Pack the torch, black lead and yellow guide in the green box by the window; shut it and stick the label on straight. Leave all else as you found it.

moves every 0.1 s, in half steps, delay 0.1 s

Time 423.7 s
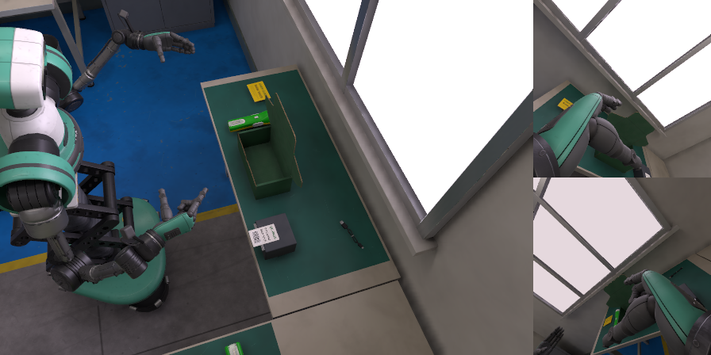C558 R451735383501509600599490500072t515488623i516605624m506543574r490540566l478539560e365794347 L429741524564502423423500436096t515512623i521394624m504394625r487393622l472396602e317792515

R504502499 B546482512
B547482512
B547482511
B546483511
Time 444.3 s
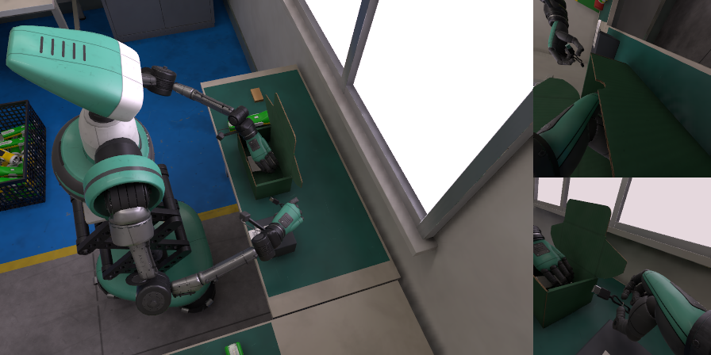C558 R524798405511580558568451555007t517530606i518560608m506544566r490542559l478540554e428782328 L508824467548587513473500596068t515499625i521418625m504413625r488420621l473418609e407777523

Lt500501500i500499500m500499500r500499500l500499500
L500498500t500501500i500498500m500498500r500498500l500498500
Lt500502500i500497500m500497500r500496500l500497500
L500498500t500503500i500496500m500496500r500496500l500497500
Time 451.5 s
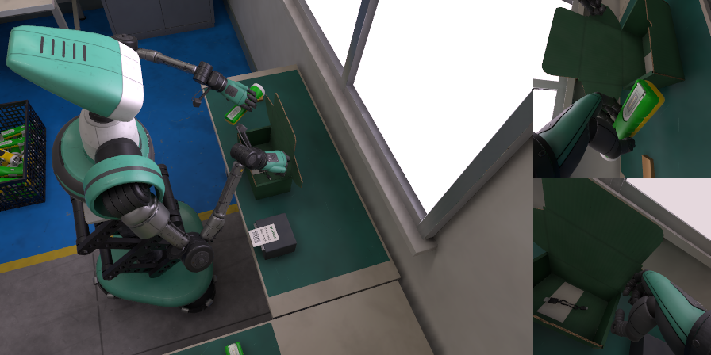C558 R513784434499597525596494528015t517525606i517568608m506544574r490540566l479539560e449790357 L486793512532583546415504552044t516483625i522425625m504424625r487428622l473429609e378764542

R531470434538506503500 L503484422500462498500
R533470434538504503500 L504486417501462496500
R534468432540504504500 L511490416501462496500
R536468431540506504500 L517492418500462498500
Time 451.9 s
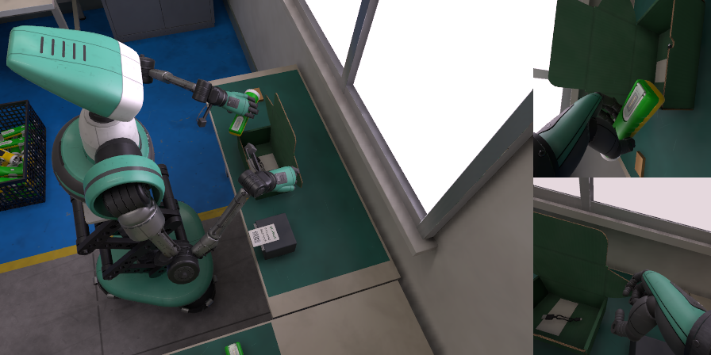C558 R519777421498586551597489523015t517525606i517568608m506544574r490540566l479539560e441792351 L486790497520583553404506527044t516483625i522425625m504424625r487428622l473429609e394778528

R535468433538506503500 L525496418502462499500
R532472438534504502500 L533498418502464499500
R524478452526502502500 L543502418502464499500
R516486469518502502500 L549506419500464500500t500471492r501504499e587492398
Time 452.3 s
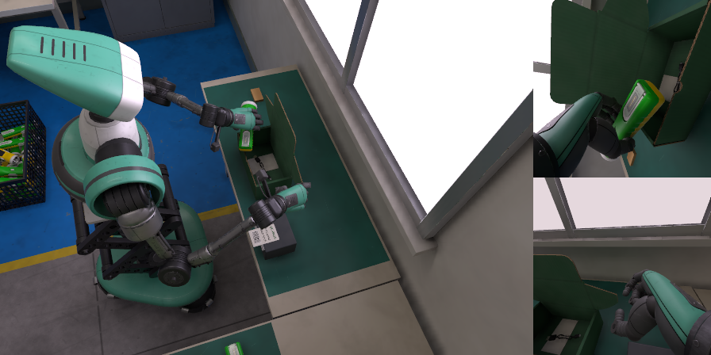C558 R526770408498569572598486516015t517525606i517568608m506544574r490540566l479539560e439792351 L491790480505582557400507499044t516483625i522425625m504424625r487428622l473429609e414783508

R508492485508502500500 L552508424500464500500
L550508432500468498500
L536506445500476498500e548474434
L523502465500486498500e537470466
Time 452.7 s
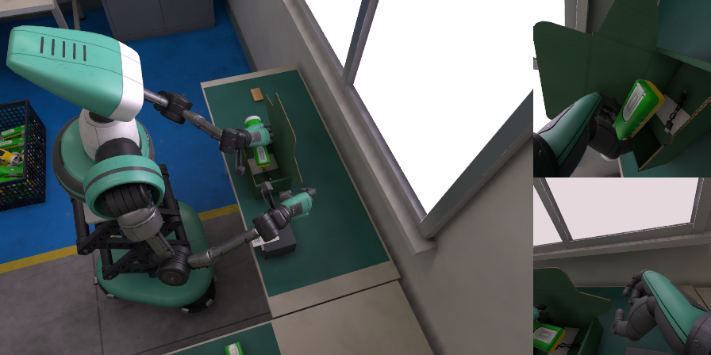C558 R528769405498565576598486515015t517525606i517568608m506544574r490540566l479539560e439792351 L501792465491582557404507475044t516484624i522425625m504424625r488428622l473429609e428779489

L512500484500494500500e521480489
L503500495500498500500
hold
R500498500
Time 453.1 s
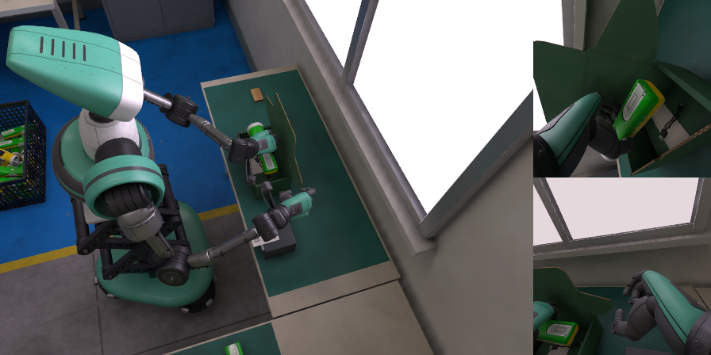C558 R528769406498565576598486515015t517525606i517568608m506544574r490540566l479539560e439792351 L503792461488582556405507470044t516484624i522425625m504424625r488428622l473429609e431776488

hold
hold
L500516506e500498510
L501538511500498500500e500498518
L502562509e492506515
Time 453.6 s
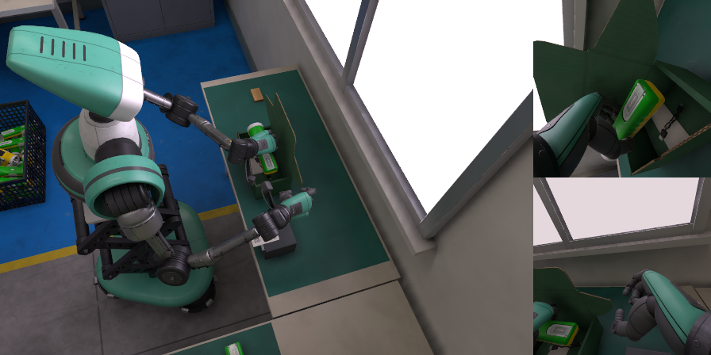C558 R528769405498565576598486515015t517525606i517568608m506544574r490540566l479539560e439792351 L503794462488582556405507470044t516484624i522425625m504424625r488428622l473429609e431776488

L501576504
L501584502
L500582500
L498568500
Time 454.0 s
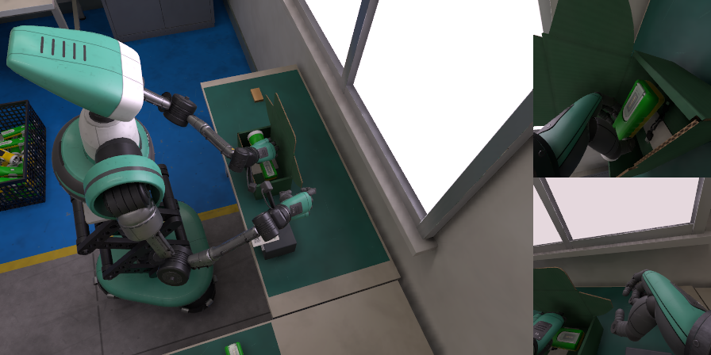C558 R528769406498566576598486515015t517525606i517568608m506544574r490540566l479539560e439792351 L504809463487582556405507469044t516484624i522425625m504424625r488428622l473429609e428779490

L498550500
L500532500
L500524498t499478496i499513498m500508498r501503499
Lt499492499i500504499m500503499r500501500
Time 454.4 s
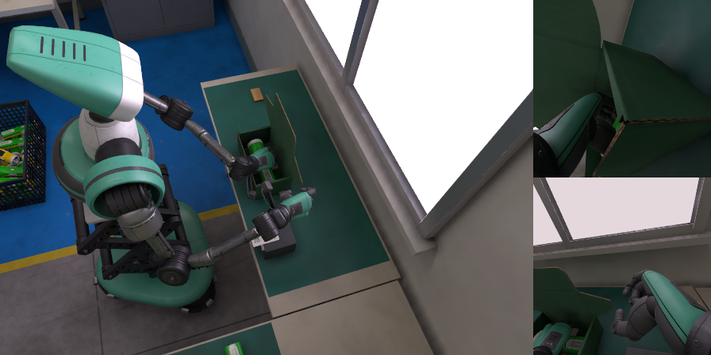C558 R528769406498566576598486515015t517525606i517568608m506544574r490540566l479539560e439792351 L503821463488582556405507469044t516484624i522425625m504424625r488428621l473429609e425782488

Lt501500500i500499500m500499500r500499500l500499500
Lt502501500i500498500m500499500r500499500l500498500
L500502502t502502500i500498500m500498500r500498500l500497500
Lt501502500i500498500m500498500r500498500l500497500
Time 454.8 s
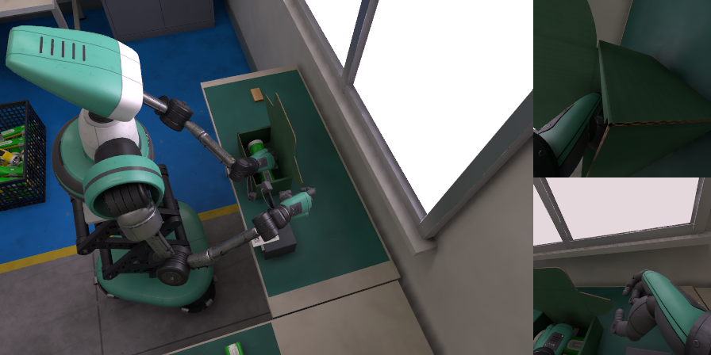C558 R528769406498566576598486515015t517525606i517568608m506544574r490540566l479539560e439792351 L504822463488582556405507469048t515486624i521423625m504422626r488426621l473428610e425782488

Lt500505500i500495500m500495500r500493500l500493500
Li500495500m500494500r500490500l500491500
Lt499503500m500496500r500490500
Lt499500500m500499500r500496500l500494500
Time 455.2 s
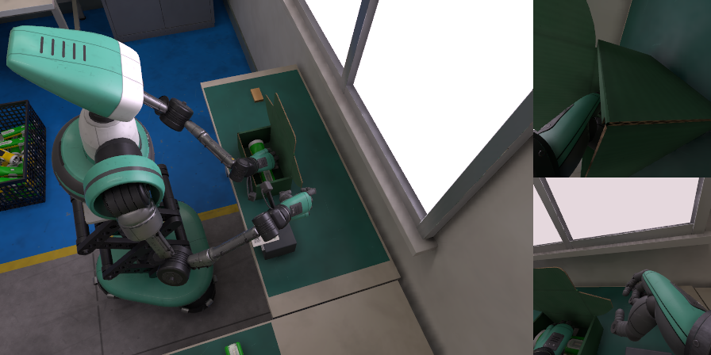C558 R528769405498565576598486515015t517525606i517568608m506544574r490540566l479539560e439792351 L504822463488582556405507469056t516490624i521419625m504418626r488420622l473421610e425782488

Rt500498504i500504505m500500504
Rt501488514i500515515m499505523 Lt500499500r500502500
Rt500475517i502528516m498528544
Rt500469513i504532510m499552545
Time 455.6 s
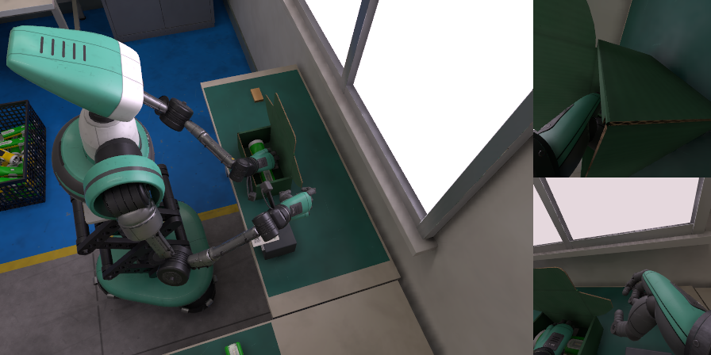C558 R528769406498566576598486515027t518519615i517578619m506544588r490540566l479539560e439792351 L504822463488582556405507469058t515490624i521417625m504417626r488416622l473415610e425782488

Rt500473504i505519503m500553528
Rt498485499i505507500m503539508
Ri504502499m502519500
Rm501508500
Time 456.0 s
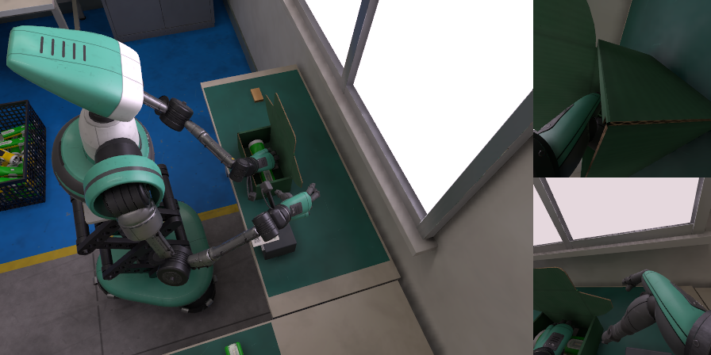C558 R528769406498566576598486515096t517489623i522603625m506601625r490540566l479539560e439792351 L504822463488582556405507469058t515490624i521417625m504417626r488417622l473415610e425782488

Ri501503499
Rt499507501i500499500m500496500 L500496500
R501500504t499513501i500494500m500490500 L498476500
R501502511t500516501i500489500m500488500 L498452500498500500500
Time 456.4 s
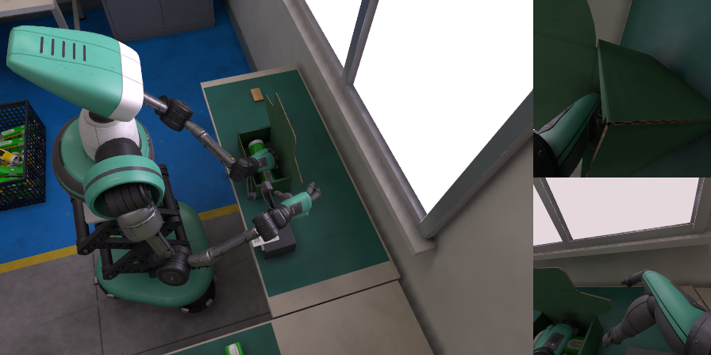C558 R528769406498566576598486515096t515489623i524603625m506606625r490540566l479539560e439792351 L504822463488582556405507469057t515490624i521417625m504417626r488417622l473415610e425782488

R503502513t500513500m500488500 L496424501494498499500e512484517
R503502513t500513500i500492499m500488500 L489404503488498497500t500497500i500503500m500503500r500503500l500501500
R503502513t500514500i500489500m500488500 L480392505479498493500t500491500i500509500m500509500r500508500l500507500
R503502513t500516500i500488500m500488500 L471394509471496491500t500488500i500512500m500512500r500512500l500510500
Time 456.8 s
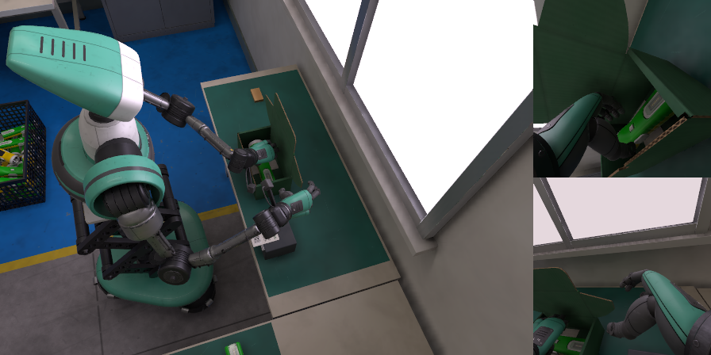C558 R529769408498566576598486515069t515507624i524591625m506591625r490540566l479539560e439792352 L503807463489584553406507468057t515489624i521418625m504417626r488417622l473415610e427779491

R503502513t500512500i500488500m500488500 L469402517466496489500t500496500i500502500m500501500r500506500l500506499
R502502515t500502500i500488500m500488500 L471412526466496487500t501488498i499506499m500503499r500505500l500506499
R504504517t500501500i500495500m500495500 L475426541466496487500t500499500i500503500m500503500l500501500e478506538
R504502517t500502500i500495500m500495500 L481442553464498487500t500497500i500504500l500503500e472502555
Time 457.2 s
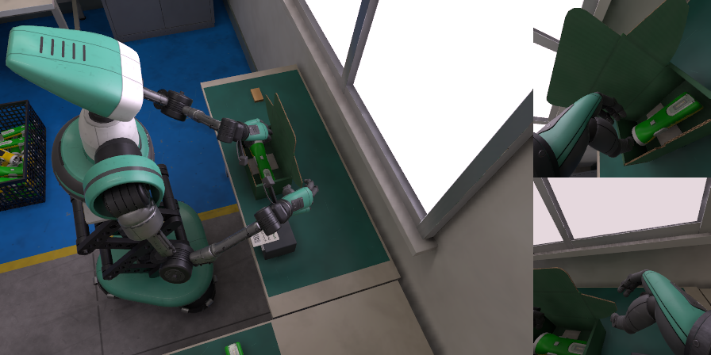C558 R529770411498566576598486515038t515521624i524574626m506574625r490540566l479539560e440793354 L496785466497596529407508464036t516477624i521427625m504425625r488427622l473425609e423780499

R504502517i500499499m500499499 L483458568464500487500t500498500m500501500r500501500l500501500e461500566
R503502519t501512498i499494499m500494498r500500498l500501498 L487468577464502487500t501484497i500507499m500504499e448508561
R505504520t500501500i500499500m500499500r500500501l501500500 L488474581467502485500t500498500i500501500m500502500e436514548
R504502517t501509498i500495499m500495499r500500499l501500499 L488476581467500485500t499504501i500499500m500501500
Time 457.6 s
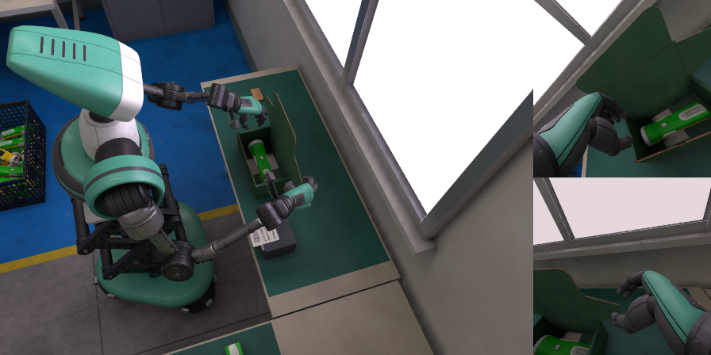C558 R530771415498565576598486515028t516527624i523570625m506570624r490540565l478539559e441793356 L493777480506600503408507462023t516469623i521433625m504430625r488429622l473427609e412782512

R502502515t499495501i501501501m500501501r500500501l500500501 L490476582467500485500
R503504513 L492480581465502485500
R503502511i500502501 L498484576465502485500
R502500509 L505488569465502485500
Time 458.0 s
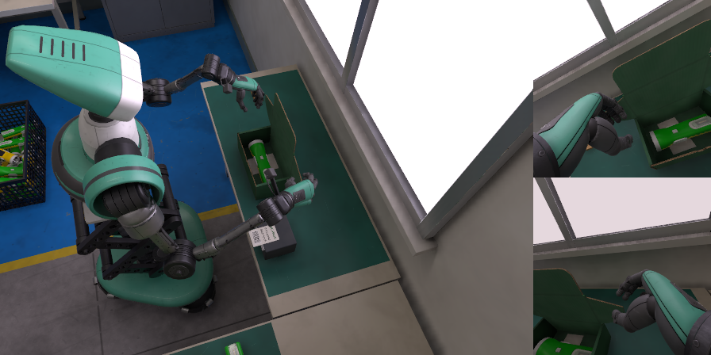C558 R531771418498565576598486515030t515525624i524570626m506570625r490540566l478539560e442793357 L492772496517596478408508462032t515476624i521430625m504430625r488429622l473427609e400785516

R502500507t500499500 L514494559467502485500
R502500507 L522500553467502485500
R502502509 L530506547464502487500
L533508541464504487500
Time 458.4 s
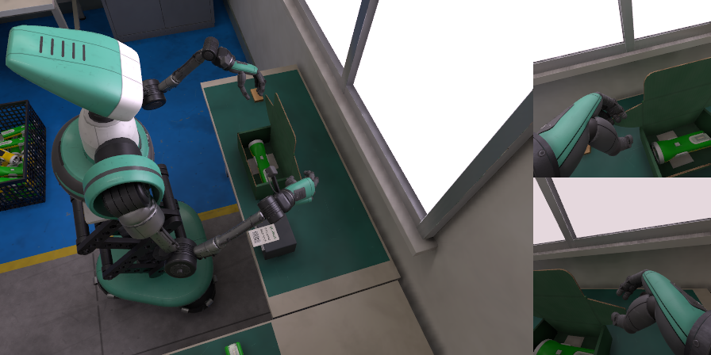C558 R532771420498565576598486515032t515523624i524570626m506570625r490540566l478539560e443793358 L496770507526585454408508461032t515477624i521430625m504430625r488429622l473427609e397787515

R501500504 L534510535468504486500
L532510531472502487500
R500500500500498500500 L525506523480502491500
L515504514485500494500
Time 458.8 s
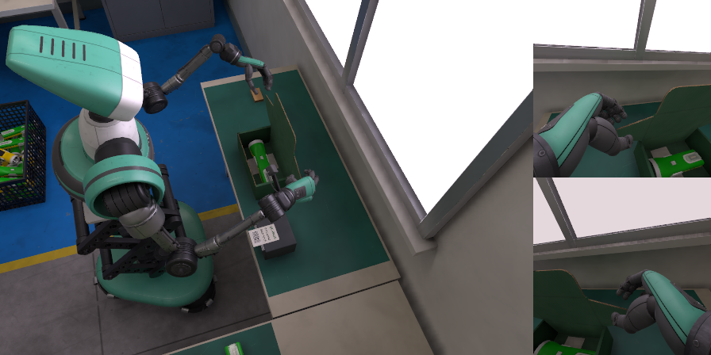C558 R532772421498565576598486515032t515523624i524570626m506570625r490540566l478539560e443793358 L503772514532570436408507462032t515477624i521430625m504430625r488429622l473427609e399788512

L507502506
hold
hold
hold
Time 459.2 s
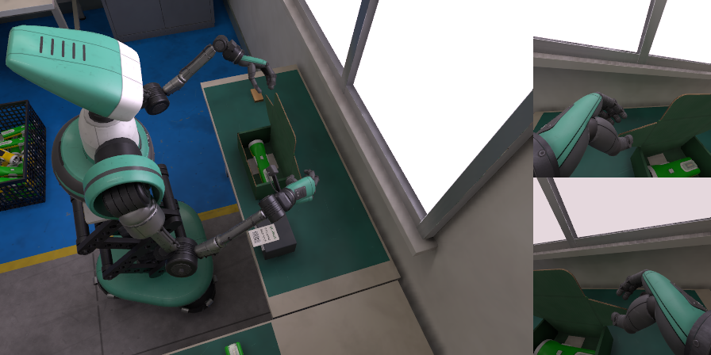C558 R532772421498565576598486516032t515523624i524570626m506570625r490540566l478539560e443793358 L504772515533566433408507462032t515477624i521430625m504430625r488429622l473427609e400788512

Re502496484 L500500500
R500498500e506484452
Re508472428
Re510462420
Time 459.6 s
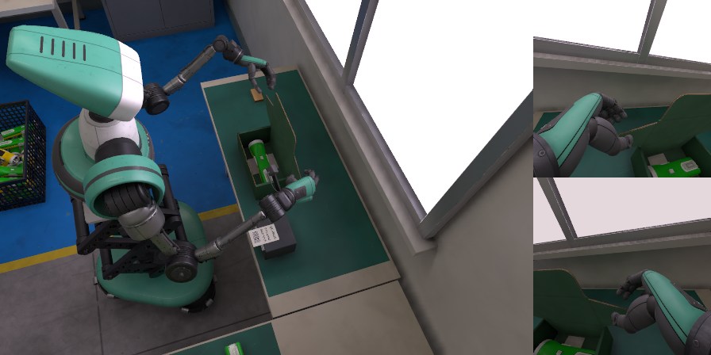C558 R532772421497566575598486516032t515523624i524570626m506570625r490540566l478539560e443791354 L504772515533566433408507462032t515477624i521430625m504430625r488429622l473427609e400788512

Re511456422
R500498498e513450425
Re511444431
Re512440435
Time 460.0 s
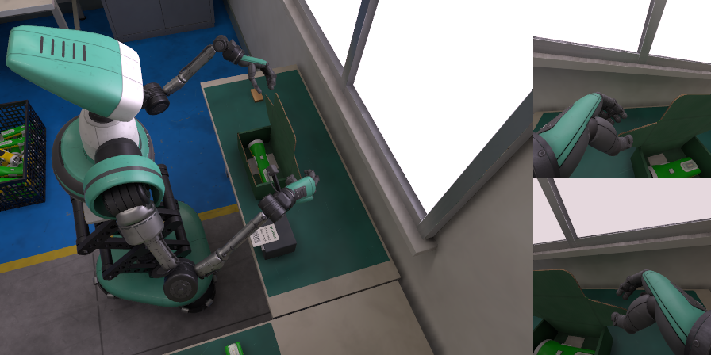C558 R532772421497566575598486516032t515523624i524570626m506570625r490540566l478539560e447779334 L504772515533566433408507462032t515477624i521430625m504430625r488429622l473427609e400788512

Re513436441
Re516434446
R500498502500502498500t500503500i500497500m500498500e515438456 L500500498t500497500i500502500m500503500r500503500l500503500
R499510512t500505500i500494500m500496500e510472484 L505512487t500494500i500504500m500505500r500505500l500505500
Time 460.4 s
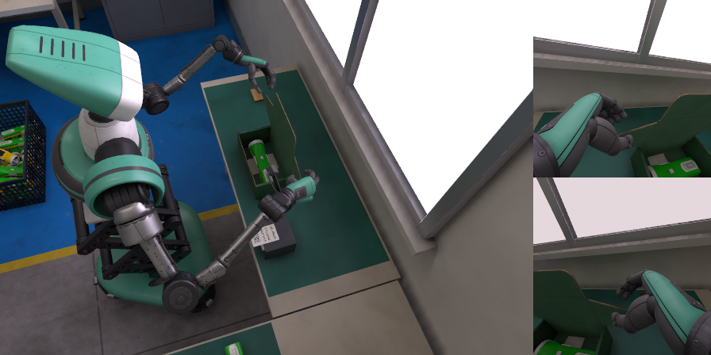C558 R532772421498566575598486515031t515524624i524570626m506570625r490540566l478539560e450766323 L504772515533566433408507462031t515476624i521430625m504430625r488429622l473427609e400788512

R500520527500502498500t500505500m500495500e505508512 L511522474r500505500l500505500
R500530535500502500500t500505500i500494500m500495500e504528526 L513530466t500495500i500504500m500505500r500505500l500505500
R500530535500502500500t500504500i500494500m500495500e506528526 L512530468t500496500i500504500m500505500r500505500l500505500
R500524527t500504500i500494500m500495500 L510524476t500496500i500504500m500505500r500505500l500505500
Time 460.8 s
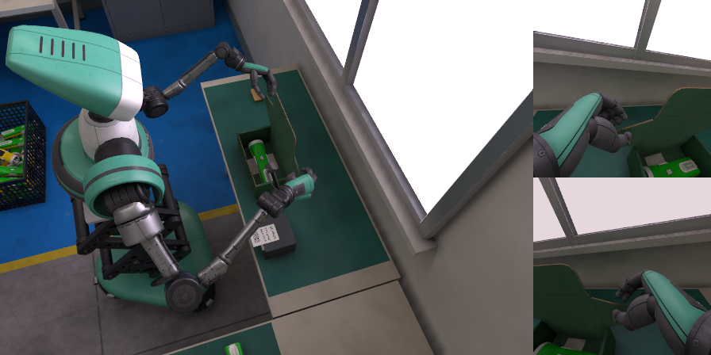C558 R532776426499565576598486514020t515529624i524563626m506565625r490540566l478539560e451768325 L506777510533566433408507462020t515470625i521434625m504435625r488435622l473433609e399790509

R500516516t500504500i500494500m500495500 L508516484t500495500i500504500m500505500r500505500l500505500
R500506508t500504500i500494500m500495500 L504508491500498498500t500495500i500504500m500505500r500505500l500505500
R499502504t500504500i500494500m500495500 Lt500495500i500504500m500505500r500505500l500505500
R500500502t500504500i500494499m500495500 L500500498t500495500i500504500m500505500r500505500l500505500
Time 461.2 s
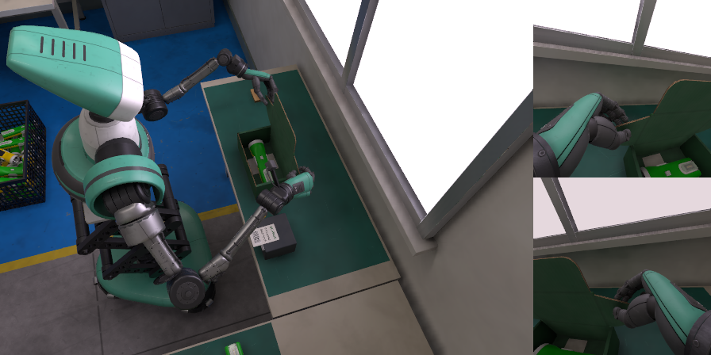C558 R532779430499565576598485514007t515534624i524555626m506558625r490540566l478539560e451771328 L508780507534566433408508461008t515464625i521440625m504443625r488442622l472440609e399791506

R500502502t500505500i500495499m500495500 L500500498t500495500i500504500m500505500r500505500l500505500
Rt500505500m500495500 L500502498t500495500i500504500m500505500r500505500l500505500
R498502501500502500500t500501500i500499500m500500499 L500502498t500500499i500504500m500504500r500504500l500504500
R494502500501510496500t501509497i498494498m500497498r500500499l501500499 L497502497500492498500t500500499i500505500m500500499r500500499
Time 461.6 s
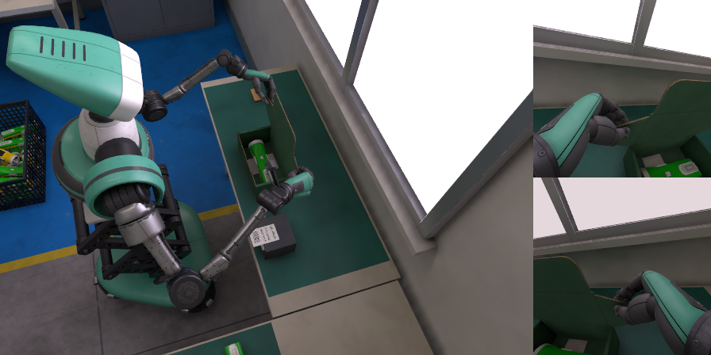C558 R532780430500565576598485513001t515537625i524553626m506553626r490540566l478539560e451771329 L508780507534566433408508461001t515462625i521445625m504447626r487447622l472446609e398791506

R489502501502520490500t502519492i497490495m499493495r500500497l501500497 L493502494501484496500i500505500m500499499
R485502500503528486500t503524489i496486494m499489494 L489500493501478494500t500491498i500501499m500502499r500501500l500503500
R484502500503532486500r500500497 L487500495502474492500t502482494i499505497m500506498r500501500l501501500e462518478
R483502502503534486500i496485494m499488494r500500497l501500498 L487500493504472493500t503473490i499509495m500508497r500502499l501502499e458514485
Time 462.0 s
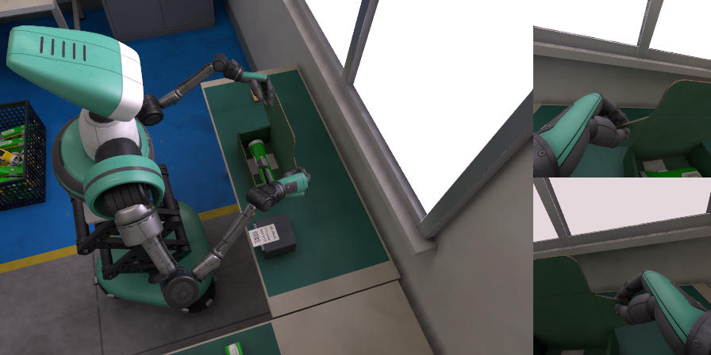C558 R530780430518563576597478495000t515541623i524553626m506554624r490540563l479539557e443780333 L506781506546565440415512448000t515462625i521447625m504448625r487447622l472447610e393795502

R483502502503536488500l501500498 L487500493503472495500t503473488i499511495m500508496r501504498l502503499e462514478
R483502504502538490500r500500497l500500498 L485500492501470496500l501503499e467512475
R481504503502538492500r500500497l500500498 L486500490499468496500t503475489m501508496r501503499e469512476
R478504505501536494500 L486500490499466498500e473510477
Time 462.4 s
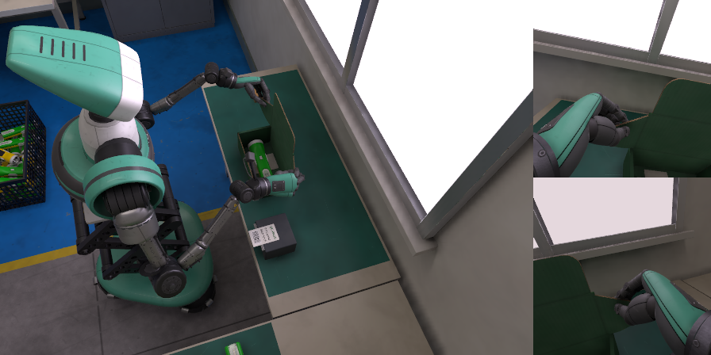C558 R527780429541559569591471470000t515540623i524553626m506553625r490540560l479539554e431793346 L504781504560565452429516432000t515460624i521447625m503448625r488447621l472447609e385797497

R480504505501536496500r500501497l500501498 L486500488499466498500e478508474
R480504507502536500500 L485500486496466499500e483508469
R477504509503536503500e472518563 L484500484494464500500e488508464
R477504509505534505500t502521491r499501499l500501498e490510547 L484502482492462500500e493506463
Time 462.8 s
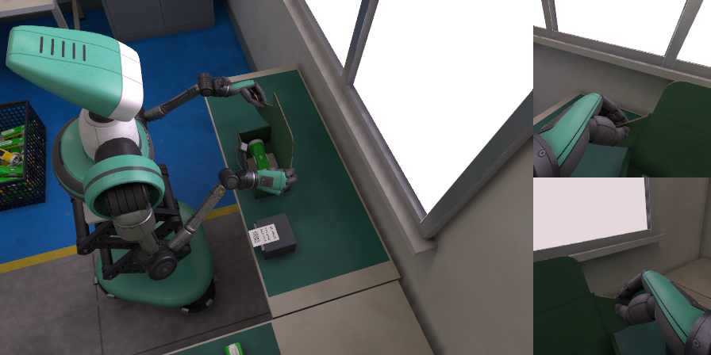C558 R524780430558558557580472447000t515540623i524553626m506554625r490541557l479540552e422798360 L501781502570563467448514416000t515460624i521447625m504448625r488447621l472447609e381799491

R479502509506532508500e503506538 L486502480492464500500e499506465
R479504511511528513500e513504532 L487502478489464501500e504504468
R478504513515522516500i496485493r500502499e518502527 L487502478485464500500e511502472
R478504513518520519500e519500523 L489502477484466500500e512502476
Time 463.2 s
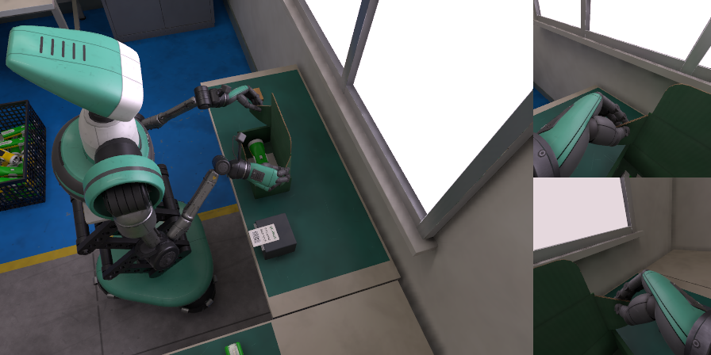C558 R520780431564559550571481432000t515540623i524552626m506554625r490541557l478541551e423799366 L499782499576562480468509406000t515460624i521447625m504448625r488447621l472448609e381800486

R480504514522518518500e519500523 L489504477482468500500e517500480
R482506516523518516500e519498521 L492502475480468499500m501509495r500502499e520498484
R483506518523520516500e519498521 L496504476478470497500e524498487
R485506519525520515500e517498521 L498504475478470497500e525498490
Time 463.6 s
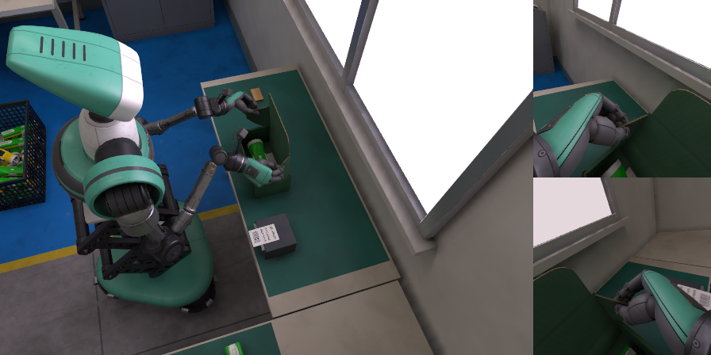C558 R516781433564559550562500421000t515540624i523551625m506552624r490543556l478541551e427799370 L497782495580559491491496400000t515460624i521447625m504448625r488448621l473449609e384800482

R485508519528520511500m499490495l500501500e514498520 L500504475477472494500e525498490
R487508519529520509500e513498516 L502504476475472492500e525498492
R487508517527518507500e509498513 L500506477475476492500e522496495
R483514510518512511500t503524489i497487494m500491496e499500506 L490514483480488499500e507498512
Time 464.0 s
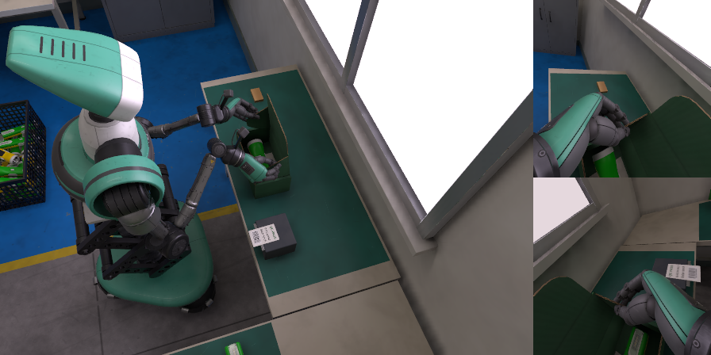C558 R513782437568552551547523415000t515538624i523550625m506552624r490543556l478542551e431799375 L496783490585553500514478403000t515461625i521448624m504447625r488448621l473449609e389799480

R477522500509504515500 L481522487482500506500e491500529
R475528494502496515500 L476528490485508511500i499509496m501511495e484500539
R475532492500492515500 L475532492489510512500e481500545
R477536492499488512500e492502465 L477536494493514513500e477498550
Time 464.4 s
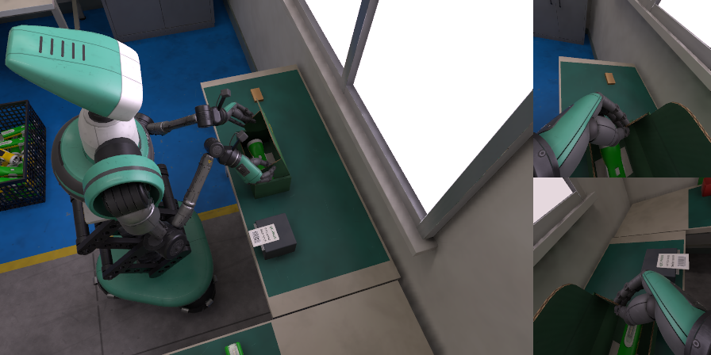C558 R509786436564555553544530415000t514538624i523550625m507553625r490543556l478542551e428799374 L492787489583555495514470406000t514461624i521447624m505446626r488447621l473449609e388799484

R482536491498488510500e504496451 L480536497495514511500t504481492i499507497m500510495r500502499e475496551
R487530493495488505500e503494453 L486530499499512506500t501493498i500503499m499503498r500501500e476494539
R490526498496488499500e495496464 L492520498501510502500t500501500i500499500m499499500r500499500l500499500
R490530500500492498500t505525489i498489495m498489494e484498467 L496514499502508500500t500501500m500498500r500498500l500498500
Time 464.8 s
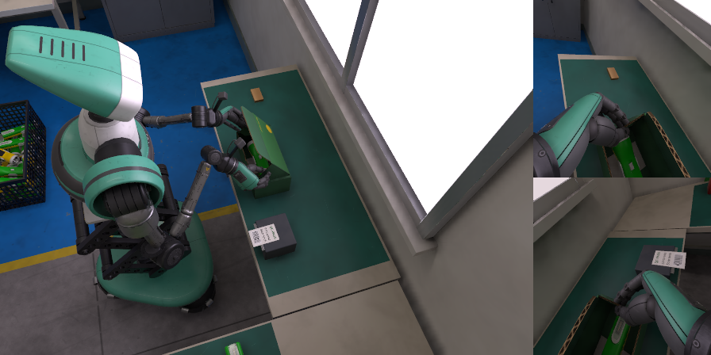C558 R505792434559558556549529418000t513538624i523550625m507553625r490543556l478542551e427798364 L488793488580559488508470405001t514462625i521446624m505445626r487447622l473449609e382798495

R490536500503496497500 L498508500t500501500i500498500m500498500r500497500l500497500
R492536500501496494500 L498502500500502500500t500502500i500498500m500498500r500497500l500497500
R494530499501494494500t504519493i497492497m498492496 L494500499t501506500i500495500m500494500r500494500l499494500
Rt501507498i498497499m499497499 L488498497t501511500i500488500m500488499r500490500l499485501
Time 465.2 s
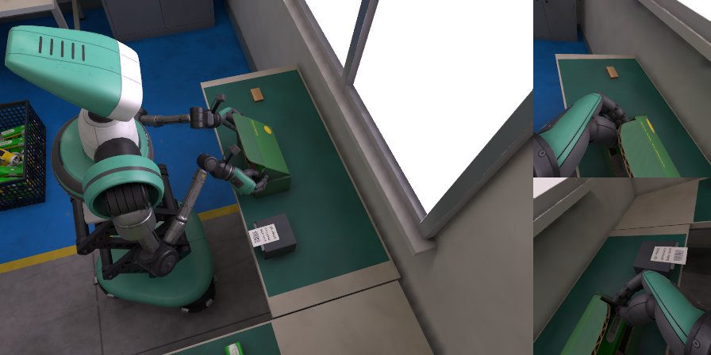C558 R503797433561555558551529419000t514538624i524550625m508553625r490543556l478542551e424798360 L487794487580559487506471405006t513463625i522443625m505442626r487444621l473446609e380798495

Rt500499500i499501500m500501500 L481500493t501512500i500483500m500483499r500487500l499485501
R501502502i500501500m501502500 L473500491i499487500m499489499r500489500l498487500
R501498502t500499500i500502500m501503500 L471500493i500496500m499497499l501493500
Rt500499500i500502500m500503500 L481500495m499502500r500498500l501496500
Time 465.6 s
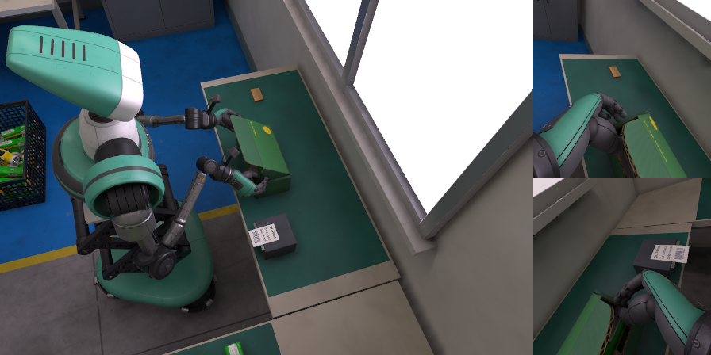C558 R503798433560554559553529420003t514535624i524553625m508555625r490543556l478542551e423798358 L482794486580559487506471405034t514476625i521427625m504427625r487429622l471429609e375798495

R500498502t500495500i501508500m500507500r500499501l500499501 Li500503500m500503500
Rt501490500i502517500m499511500r500499502l501497503
Rt501489500i500518499m499512500r500498506l500499504
Rt501493500i499510500r500499504l501499506 Lt501500500
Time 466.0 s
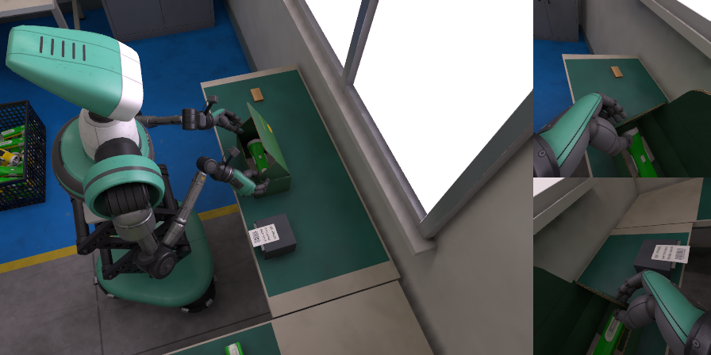C558 R503798434559555559553529420024t514527625i525567625m507565625r490542558l478540553e423798358 L481794486580559487506471405032t514476625i521430625m504430625r487429622l472427609e374798495

Rr500497504l501499505
R498496500498500500500r500499505 L500498502
R491480494490500498500i500499500l500499502 L498488516497504505500
R480460489483498494500l500500502 L498474532491508510500t500503499i500498500m500497500r500498500l500497500
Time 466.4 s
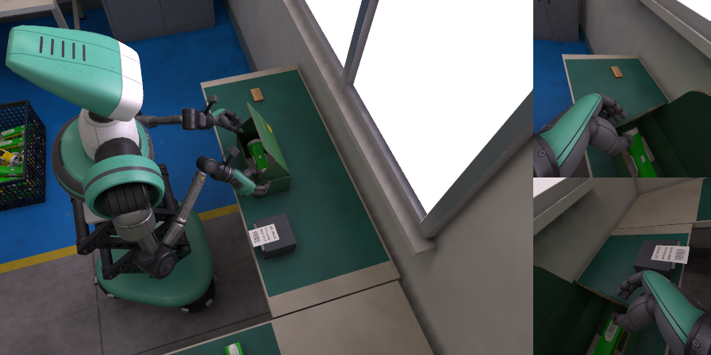C558 R503797433560555558553528420030t515524625i524570625m507569625r490540564l479539558e423798358 L481794486579559487506471405032t515477625i521430625m504430625r487429622l472427609e375798495

R469440492476496490500 L502464550484512513500t500508499i500492500m500492500r500492500l500492500e522494526
R463426501470492488500r500500501 L506464559483516512500t500514500i500487500m500487500r500487500l501490500
R459422523469488484500e514508545 L518474560480522507500t500517500i500483500m500483500r500485500l501487500
R460426546469484482500e500510566 L529488557479524501500t500518500i500482500m500482500r500482500l500487498
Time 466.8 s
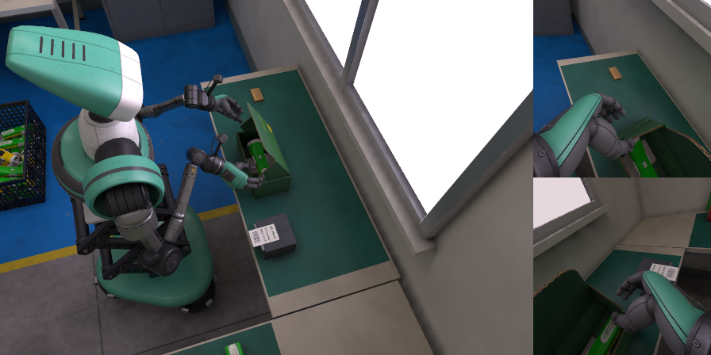C558 R495782433562561549559505419030t515524625i524570625m507569625r490540566l479539560e426798362 L482787497571563469497459409057t515489624i521417625m504417625r487417622l473416610e379797501

R458430560470482480500e503508571 L537502550479524495500t500518500i500482500m500482500r500482500l500486496
R459428564472482479500 L542508548477524492500t500518499i500483499m500482500r500484500l499486494
R459430564472480479500 L541512541477526492500
R462432563472480479500 L543510535479526493500r500493500l499492496
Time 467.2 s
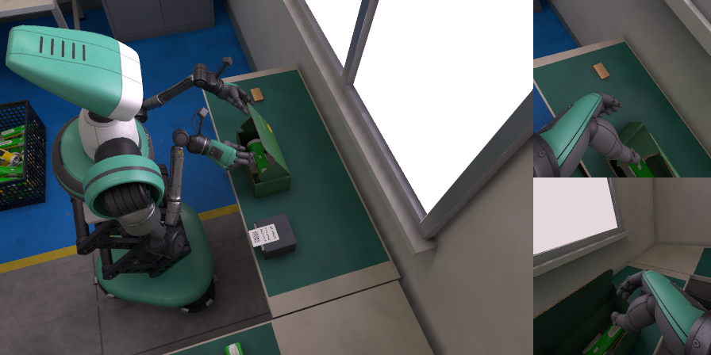C558 R487768445565561545568480429030t515524625i524570625m507569625r490540566l479539560e430799377 L490788506566553447479445419096t515511624i521395624m504395626r487397622l472399604e382795505

R465436559472480479500 L540512529481526493500l500496498
R469442556474478479500e518490550 L536512521481528495500
R477454550476476482500e502494533 L532512512482528498500
R485466544476474482500e506496516 L532510502484530500500
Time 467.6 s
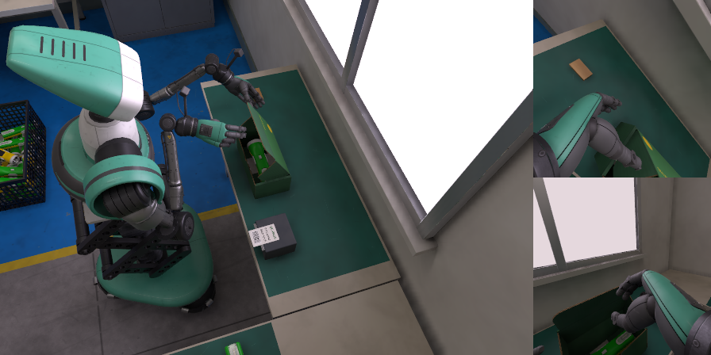C558 R480756457567560543573457446030t515524625i524570625m507569625r490540566l479539560e434797387 L498790510555542428462436434096t515512623i521394624m504393625r487393622l472396602e388793509

R496480534478474482500e520494493 L530508495485530500500
R505492530479472484500e533494475 L527510490485530500500
R512500526479470484500e547490462 L528508488485530500500
R515504524479470484500e548490456 L526510486487532503500
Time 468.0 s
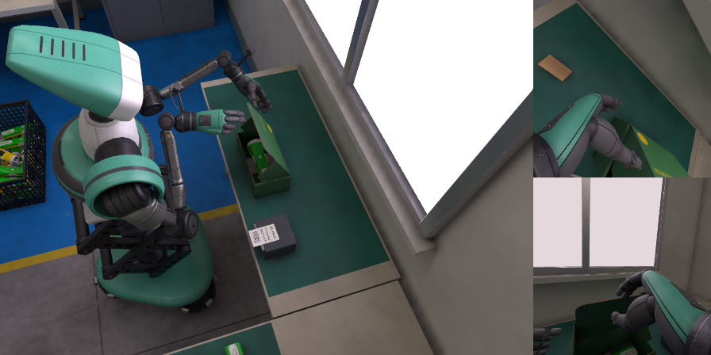C558 R480753464566559546574441469030t515524625i524570625m507569625r490540566l479539560e440795384 L503791508537533413449429451096t515512623i521394624m504393625r487393622l472396602e397789512

R515506522479470484500e540490456 L526508486487532503500
R515504522481470487500e531490458 L526508486487530503500
R515504522481470487500e520492460 L524508485487530501500
R513506522479470484500e522490462 L524508485489530501500
